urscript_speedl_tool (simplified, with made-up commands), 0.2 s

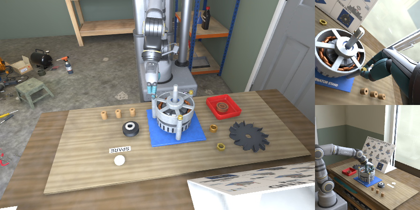R -18 398 498, 1 100 1, -15 2 -99, 1, tips 12 29 104, 13 50 105, 6 37 55. Base. Camera 527, -1 67 74, 100 1 0

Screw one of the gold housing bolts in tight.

speedl(in_tool([-0.005, -0.002, 0.000, 0.03, 0.00, 1.99]), a=5)
rq_move(255)
set_thumb([0.000, 0.000, 0.000])
set_index([0.000, 0.000, 0.000])
set_middle([0.000, 0.003, -0.007])
set_base([0.000, 0.000, 0.00])
